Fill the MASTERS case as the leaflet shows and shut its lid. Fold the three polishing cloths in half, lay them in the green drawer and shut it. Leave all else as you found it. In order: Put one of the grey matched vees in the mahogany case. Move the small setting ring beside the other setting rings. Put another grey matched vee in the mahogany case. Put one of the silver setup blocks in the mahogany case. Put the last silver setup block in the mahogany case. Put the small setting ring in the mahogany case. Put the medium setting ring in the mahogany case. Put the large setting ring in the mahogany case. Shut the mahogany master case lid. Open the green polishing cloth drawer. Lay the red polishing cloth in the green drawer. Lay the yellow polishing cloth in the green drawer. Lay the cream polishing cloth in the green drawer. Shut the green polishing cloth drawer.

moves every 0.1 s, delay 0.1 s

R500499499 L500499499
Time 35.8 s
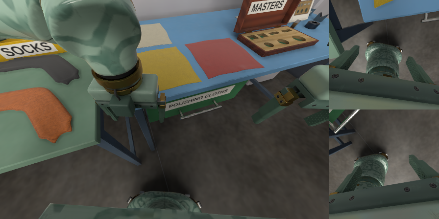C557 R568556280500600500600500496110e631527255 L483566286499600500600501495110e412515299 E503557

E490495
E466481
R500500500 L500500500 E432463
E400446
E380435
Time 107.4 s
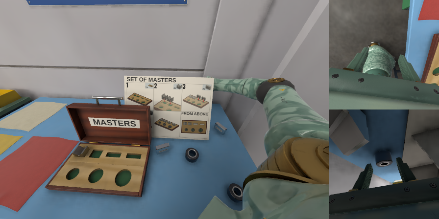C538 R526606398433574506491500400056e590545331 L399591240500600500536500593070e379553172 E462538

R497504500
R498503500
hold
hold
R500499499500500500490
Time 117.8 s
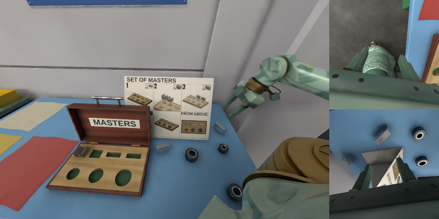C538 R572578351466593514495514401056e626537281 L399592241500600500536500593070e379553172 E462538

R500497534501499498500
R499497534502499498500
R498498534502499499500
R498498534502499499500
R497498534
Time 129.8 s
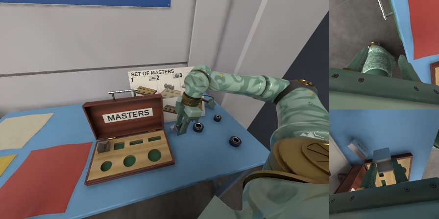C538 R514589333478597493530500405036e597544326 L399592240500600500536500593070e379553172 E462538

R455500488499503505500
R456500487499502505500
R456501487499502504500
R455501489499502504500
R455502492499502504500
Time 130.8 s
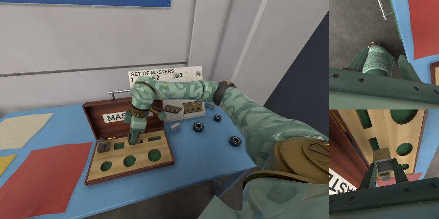C538 R464593324468594491524499403036e552551341 L399592240500600500536500593070e379553172 E462538

R466505501
R477503501
R489501501
hold
hold
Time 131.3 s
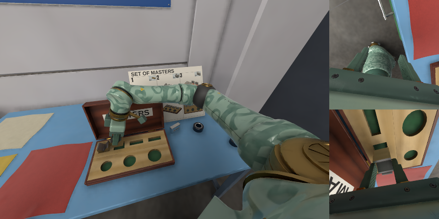C538 R447596324468594492524500403036e537553340 L399592240500600500536500593070e379553172 E462538

hold
R501507501500501501500
R501515502
R502511501
R501502500
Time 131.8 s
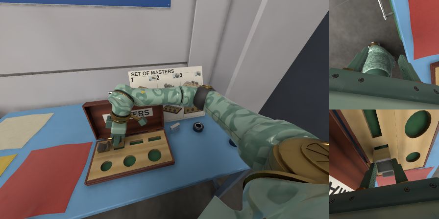C538 R448600324467594492523500403036e537555339 L399592240500600500536500593070e379553172 E462538

hold
hold
R501499500
R501500500
R501501500
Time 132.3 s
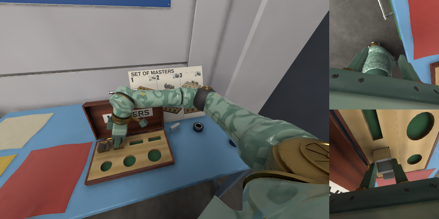C538 R448601324467594492523500403036e538556339 L399592240500600500536500593070e379553172 E462538

R501502500
R501503499
R501504499
R501496500
hold
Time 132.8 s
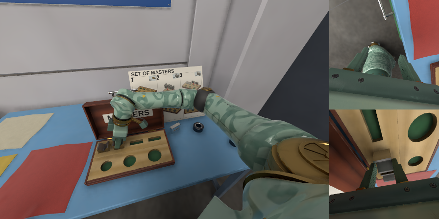C538 R448603324466594492523500403036e538557339 L399592240500600500536500593070e379553172 E462538

hold
hold
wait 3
R500499499
R500500498
R500501499
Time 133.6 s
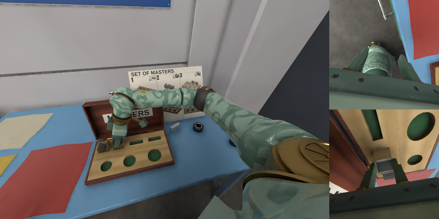C538 R448601324467594492523500403036e538556339 L399592240500600500536500593070e379553172 E462538

R501501499
R501502499
R501502499
R500502500
R500502500
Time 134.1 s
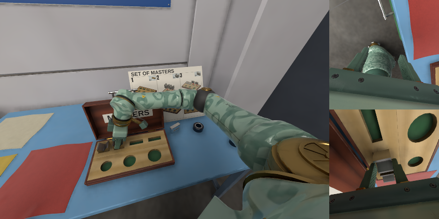C538 R448603324467594492523500403036e538557339 L399592240500600500536500593070e379553172 E462538

R501502499
R501502499
R501503499
R501498500
R501498500
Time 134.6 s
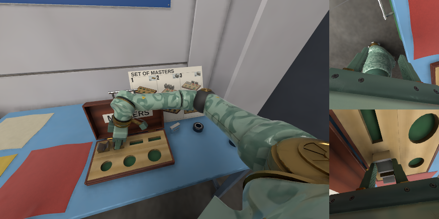C538 R448604324466594492523500403036e538558339 L399592240500600500536500593070e379553172 E462538

hold
hold
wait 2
R501499499500500500510
R501499499500500500508
R501489499
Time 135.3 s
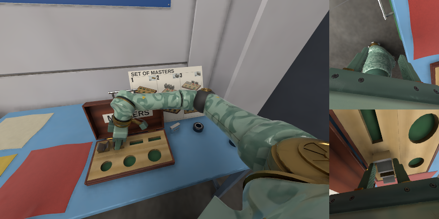C538 R448604324466594492523500403044e538558339 L399592240500600500536500593070e379553172 E462538

R502478499500500499500
R511472499501497498500
R523471499501494497500
R536478499501493497500
R544487499500493497500
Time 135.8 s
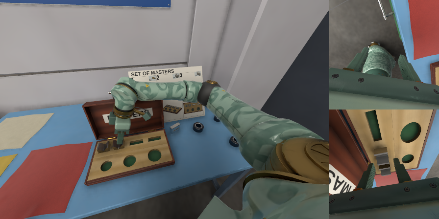C538 R455592324470595491529500404044e541551341 L399592240500600500536500593070e379553172 E462538

R547494499500493497500
R548496500501492497500
R548498502501493497500
R548500505500493497500
R548501507500493498500
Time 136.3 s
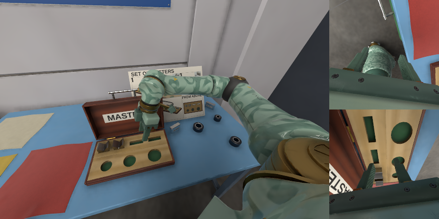C538 R482589325476596489542500409044e567546340 L399592240500600500536500593070e379553172 E462538

R548502510500493498500
R546502514500493498500
R543503518501493498497
R538505526501493498500
R531507533500494499500
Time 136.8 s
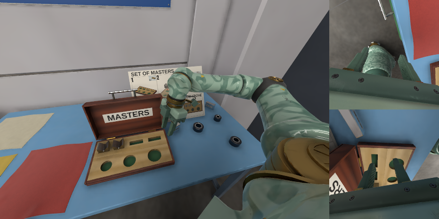C538 R504590332479597487553500415041e586544333 L399592240500600500536500593070e379553172 E462538

R524510538500496499500
R518512539500497499500
R512511532
R506507523501499500500
R502503512
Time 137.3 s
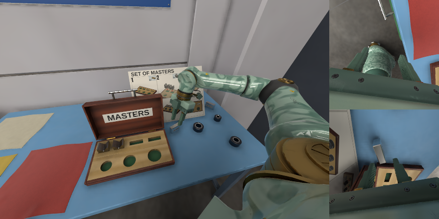C538 R514596352480597485558499419041e591544330 L399592240500600500536500593070e379553172 E462538

R501501503
hold
hold
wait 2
R499499500
hold
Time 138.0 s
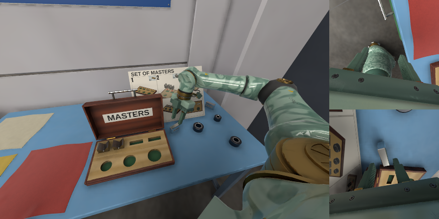C538 R515596353481597486558500419041e591545330 L399592240500600500536500593070e379553172 E462538

hold
hold
R499504499500499500497
R499509498
R498513497500500500496
R498516497500500500496
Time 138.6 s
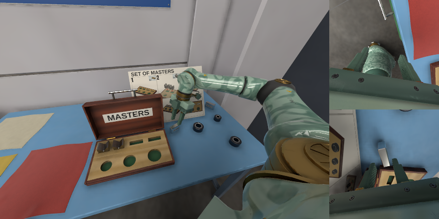C538 R514599353481597486559500419036e590546330 L399592240500600500536500593070e379553172 E462538

R499517498
R500517498500499500490
R500514499
R500510499
hold
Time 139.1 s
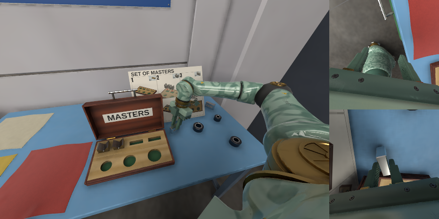C538 R513607352481597485560500420024e590548330 L399592240500600500536500593070e379553172 E462538

R500501500
hold
R500499500500500500485
hold
hold
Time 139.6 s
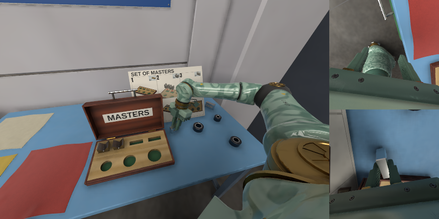C538 R513608352481597485560500420019e590548331 L399592240500600500536500593070e379553172 E462538

hold
R500499499500500500490
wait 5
R503490498
R506480495500501501500
R506471489500502501500
R504468483500503500500
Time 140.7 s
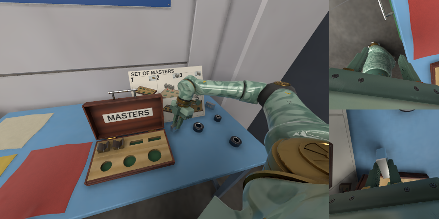C538 R515603350480597486559500419020e592547329 L399592240500600500536500593070e379553172 E462538

R495474475500508500500
R486483469500512500500
R479489467500514500500
R475493470499514501500
R469497476499512501500e478501513
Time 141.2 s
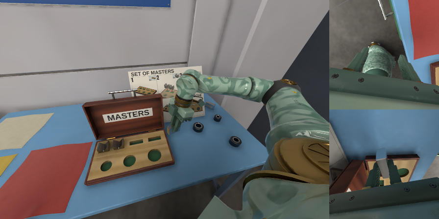C538 R508593336478597490542500409020e593545329 L399592240500600500536500593070e379553172 E462538

R463499482500509500500e467502518
R460499487500508500500e462504518
R459500491500507501500e459506516
R459501495500506501500e458505513
R458502499500504500500
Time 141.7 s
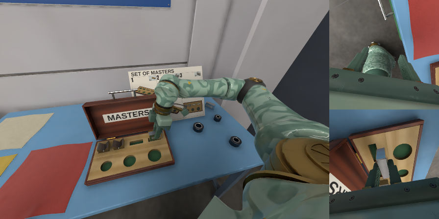C538 R488594328477597493527500404020e575547337 L399592240500600500536500593070e379552172 E462538

R459505501500502500500
R461508502
R469508503
R479505503
R490502502
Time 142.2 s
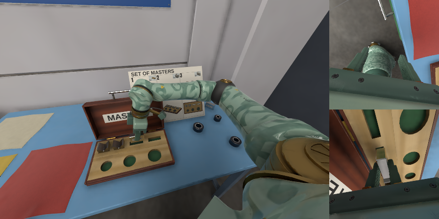C538 R467598329477597494524500403020e552550341 L399592240500600500536500593070e379553172 E462538

hold
hold
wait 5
R501499499
R502501499
R502503499
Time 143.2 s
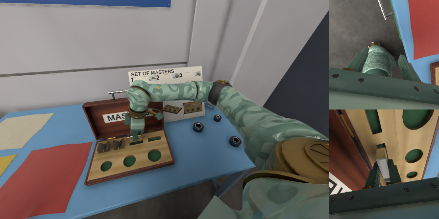C538 R466599329477597494524500403020e551550341 L399592240500600500536500593070e379553172 E462538

R501503500
R501503500
R501503499
R501503499
R500502500
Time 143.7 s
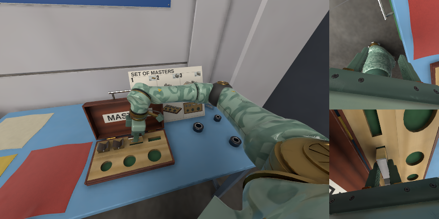C538 R467601329477597494524500403020e552552341 L399592240500600500536500593070e379553172 E462538

R500501500
R500501499
R501502499
R501502499
R500502500
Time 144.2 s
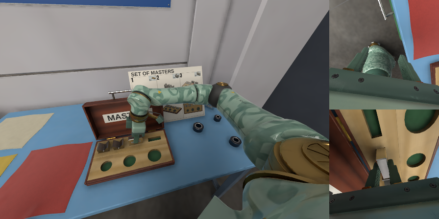C538 R467603329477597494524500403020e552553341 L399592241500600500536500593070e379553172 E462538

R500502500
R501502499
R501502499
R501502500
R500502500
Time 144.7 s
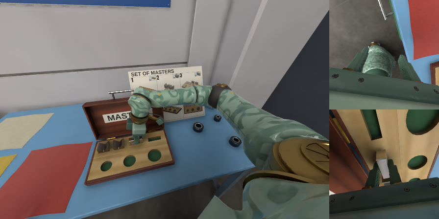C538 R467605329477597494524500403020e552554341 L399592241500600500536500593070e379553172 E462538

R500502500
R501504499500500501500
hold
R500499500500500500500
hold
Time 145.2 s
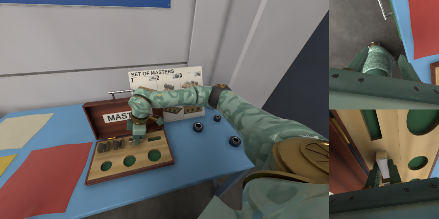C538 R467606329476597495524501403020e552554341 L399592241500600500536500593070e379553172 E462538

hold
hold
hold
hold
R501500499499500500510
hold
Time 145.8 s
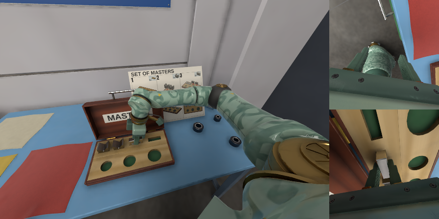C538 R466606329476597494524500403030e552554341 L399592241500600500536500593070e379553172 E462538

R501499500500500500500
R500499500
R500496499
R500486499
R504476499500501500503
R516470499500503499500
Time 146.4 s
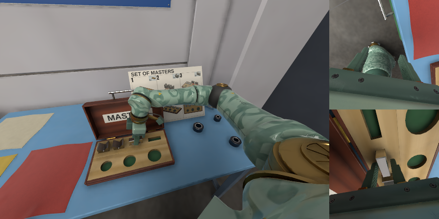C538 R467601329476597494524500403030e552551341 L399592240500600500536500593070e379553172 E462538

R528472500500504498500
R540481500500505498500
R548489500500505498500
R551494501500505498500
R550497503500506498503
